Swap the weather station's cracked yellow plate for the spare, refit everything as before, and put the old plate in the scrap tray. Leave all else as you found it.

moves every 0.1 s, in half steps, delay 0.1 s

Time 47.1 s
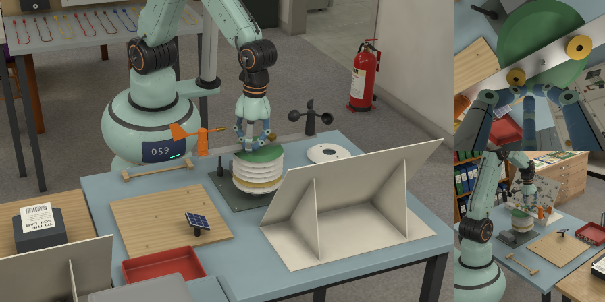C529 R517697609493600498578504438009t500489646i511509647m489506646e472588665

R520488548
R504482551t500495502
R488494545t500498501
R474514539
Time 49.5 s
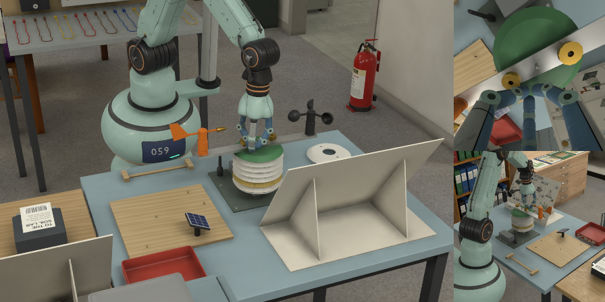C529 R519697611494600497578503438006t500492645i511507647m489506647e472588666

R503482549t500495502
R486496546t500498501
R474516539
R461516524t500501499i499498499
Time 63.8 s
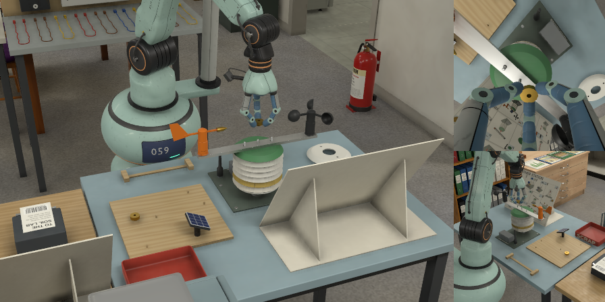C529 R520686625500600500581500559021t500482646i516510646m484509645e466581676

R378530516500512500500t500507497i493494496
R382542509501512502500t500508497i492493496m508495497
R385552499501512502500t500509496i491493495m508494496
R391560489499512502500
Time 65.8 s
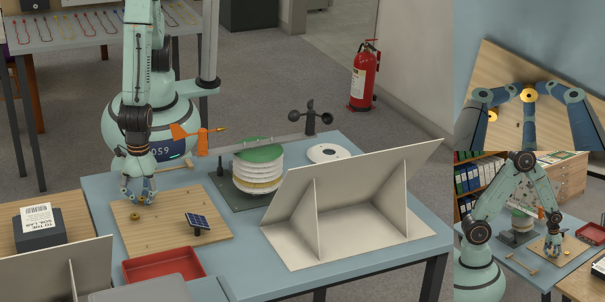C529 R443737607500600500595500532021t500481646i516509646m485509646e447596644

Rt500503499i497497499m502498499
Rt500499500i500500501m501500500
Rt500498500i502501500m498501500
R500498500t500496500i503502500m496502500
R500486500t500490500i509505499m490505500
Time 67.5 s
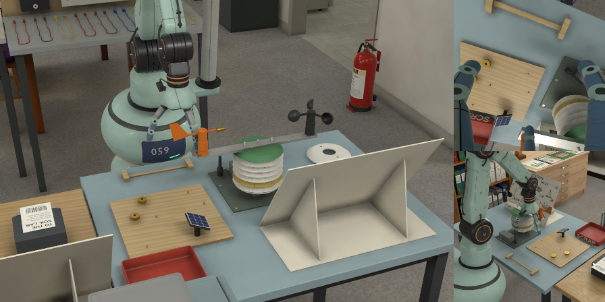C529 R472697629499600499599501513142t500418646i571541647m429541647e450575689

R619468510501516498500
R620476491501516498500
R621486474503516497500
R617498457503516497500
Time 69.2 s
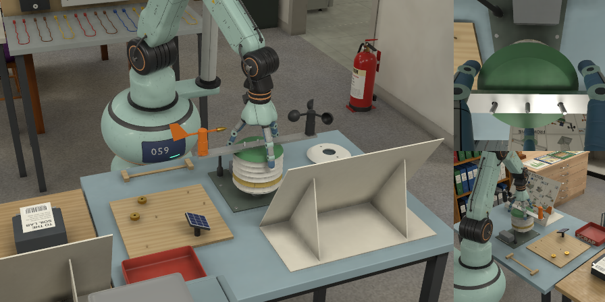C529 R523706619500600500599500485142t500418646i571541647m429541647e474588666

Rt500511500m509495500
Rt500497501i501500500m499501500
Rt500506503i489493503m511494503
R500498500t500517504i476486504m523487504
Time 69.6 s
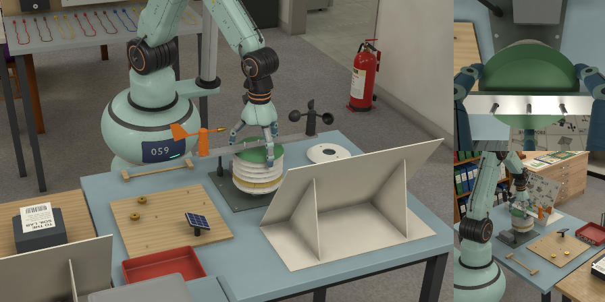C529 R523706619500600500599500485133t500425647i564537646m436537647e474588666

Rt500526503i467481502m532482502
hold
R500494500
R500482500i469481502m530482502
R500462500
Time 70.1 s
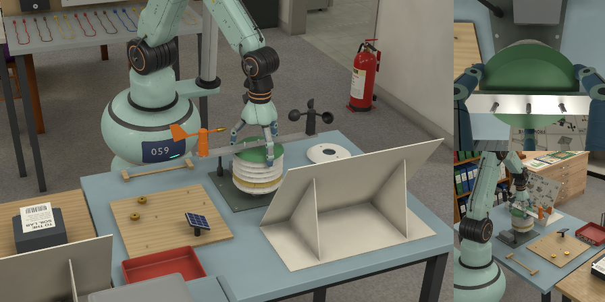C529 R523706619500600500599500485128t500427648i562536647m439536648e474588666

R500438500
R489430497500494500500
R466436491501484502500
R441458483501476502500
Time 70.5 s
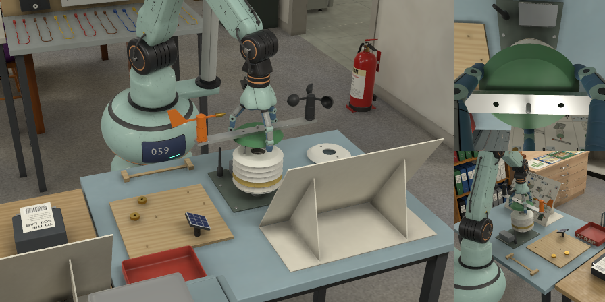C529 R521693619500600500599500488128t500427648i562536647m438535648e470584671

R421478477500472500500
R410496469500468500500
R410510467501464502500
R415524470499462502500
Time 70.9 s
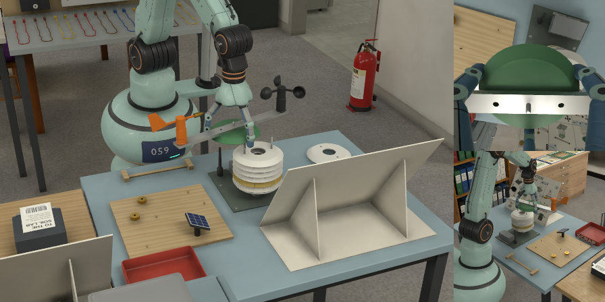C529 R504690613501600500599499511128t500427648i562536647m438535648e462581674

R418534469499460502500
R421540472499460502500i470480501m530481501
R422546474499462502500
R421548479499464502500
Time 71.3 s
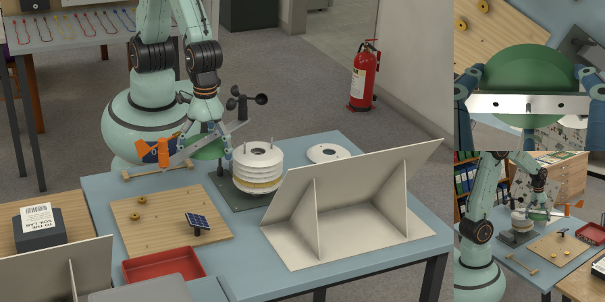C529 R486698606500600500592500540128t500426648i562535647m438535648e458582670

R417550480501466502500
R416550482501472502500
R418548484498476501500
R417548484498478501500
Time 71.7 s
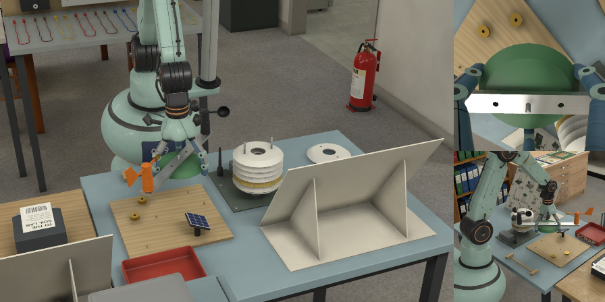C529 R468709602500600501579499561128t500426648i562535647m439535648e456585663

R417548484499480502500t500523503m529481502
R419552486499480502500
R423556486499482502500
R435556489499484502500
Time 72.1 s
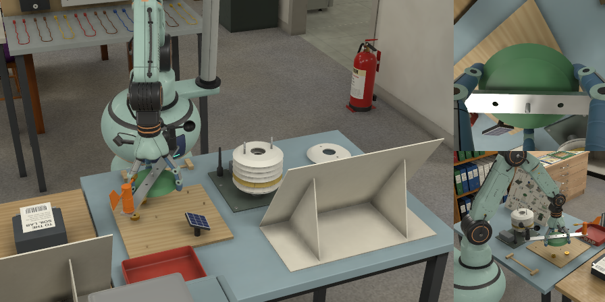C529 R450721598501600500569499573128t500426648i562535647m438534648e451589654

R455554494499486502500
R476544496498490501500
R491530498
R498516501501498502500
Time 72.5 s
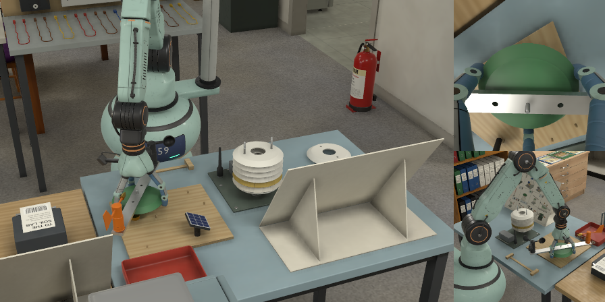C529 R442732597501600500562500579128t500426648i562535647m438534648e446596645

hold
hold
hold
R501504502
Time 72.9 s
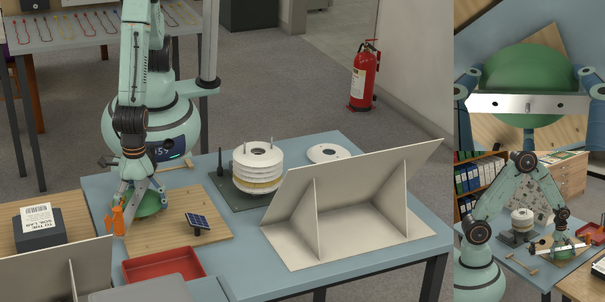C529 R442734597500600500561500579128t500426648i562535647m438534648e446597643

R501510502498500499500
R501512502i471480502
R501510502498502501500
R501504502
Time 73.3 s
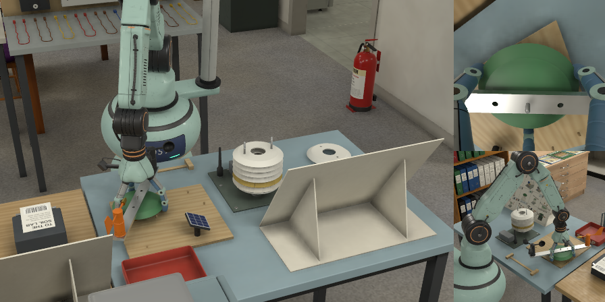C529 R442736597500600499561501579128t500426648i562534647m438534648e446598642

hold
Rm528481502
hold
R500500500t500518502i478485502m521485502
Rt500506502i493495502m507495502
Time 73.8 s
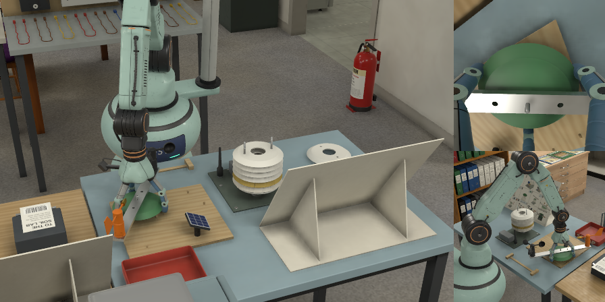C529 R442737597500600499562501579128t500425647i562534647m438534648e446599642

Rt500499500i501501500m499501500
Rt500497500i503502500m498502500
Rt500496500i504502500m496503500
Rt500494500i507505500m493505500
Rt500496500
Rm497503499
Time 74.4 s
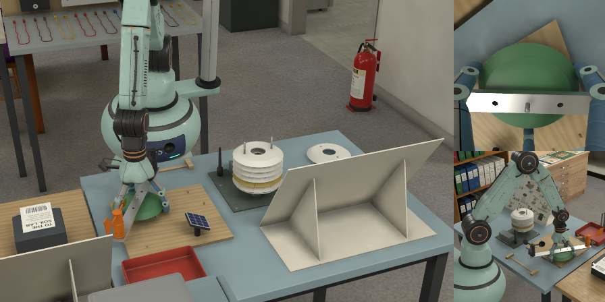C529 R442737597500600499562501579141t500419647i568538647m433537648e446599642

R500498500
R500486500m500501499
R502470499t500501500
R508444498500506500500
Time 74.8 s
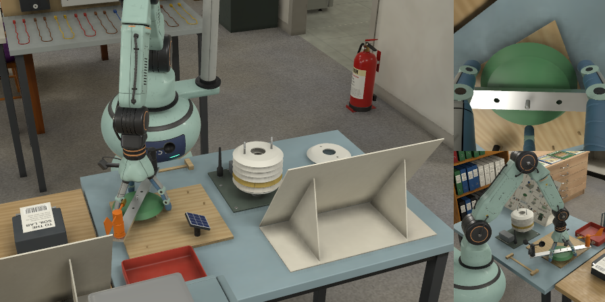C529 R442734597500600499562501579142t500417647i571541647m430540647e447598643

R519422493500514500500
R552416485499530498500
R584420480501542498500
R602426492502550499500
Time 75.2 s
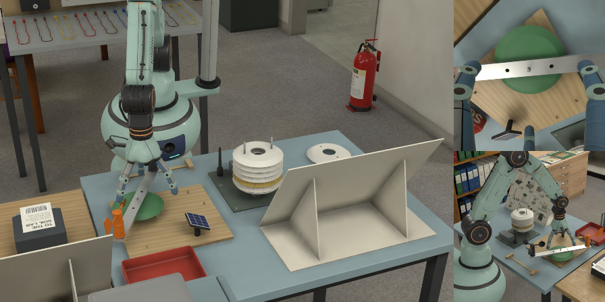C529 R450718595500600498574501567142t500418647i571541647m429541647e449590652

R607432511502552499500i500500499
R609438533501548498500
R609444546501544498500
R610450552501540498500
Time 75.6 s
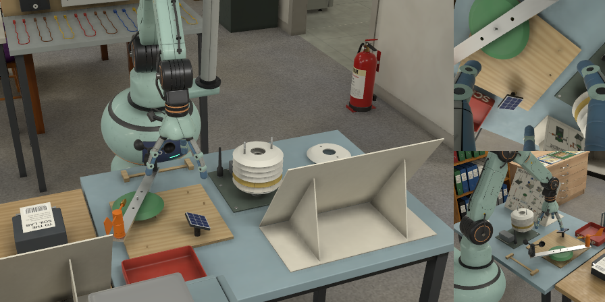C529 R473703599499600499593502536142t500418647i571540647m429541647e456585662

R610458552501536498500
R612466551503534497500
R618472550503532497500
R621482545501528498500
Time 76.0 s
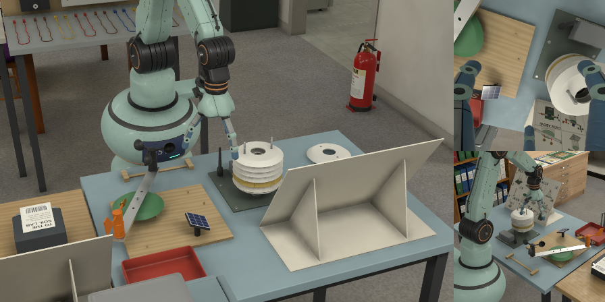C529 R497694611499600499600501509142t500418647i571541646m429541647e460582671

R620496541501528498500
R598524530501526498500
R569552518501522498500
R538566508501514498500
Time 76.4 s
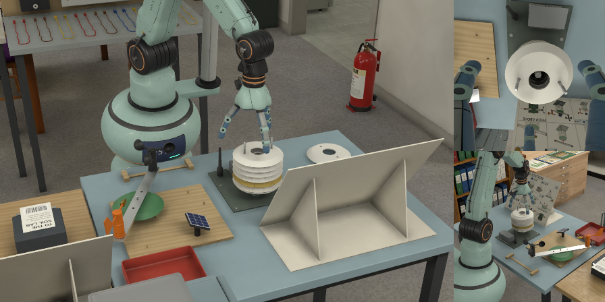C529 R520696619498600499599501489142t500418647i571541646m429541646e468584671

R513564503
R500550500
R498534501
R498518501
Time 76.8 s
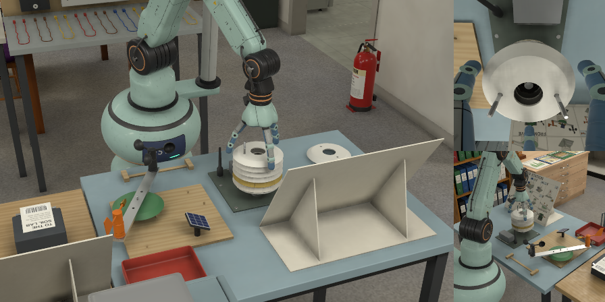C529 R523708619499600500599501485142t500418647i571541646m429541647e475589666

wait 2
R500500500
Rt500505499i494497500m505497500
Rt500512499i489494500m511494500
Ri489494500m510494500
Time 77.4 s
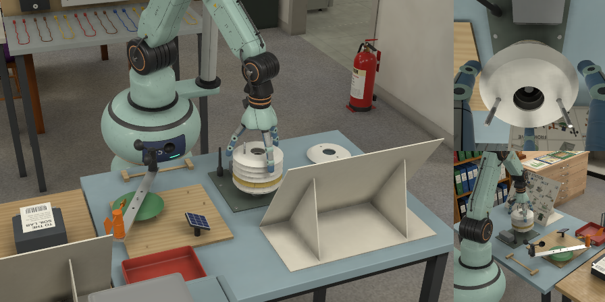C529 R523710619499600500599501485142t500419647i570540646m430540647e476589665

Rt500509500i496498500m504498500
Rt500499501i497498501m502498501
Rt500501503i493496503m507496503
R500496500t500501502
